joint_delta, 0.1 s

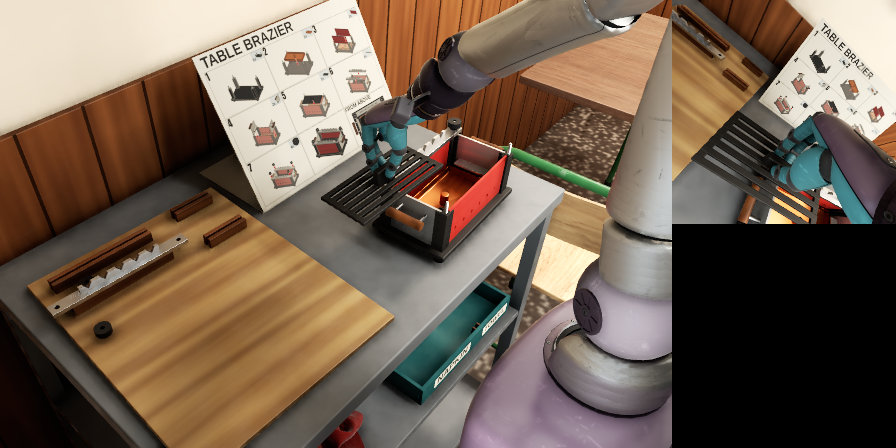R joints 32 9 14 120 35 21 -53, 483 -85 174, 0 1 -100, 100 7 0, 7, tips 15 34 126, 21 57 127, 3 55 126, -10 40 66, -21 39 60. Torso joints 680. Base. Camera -28 526 738, 54 -53 -65, -71 -71 0

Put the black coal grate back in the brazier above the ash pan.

R622532492462577575313493t499516495i499493497m501489494r500500500l500500500 B500500500
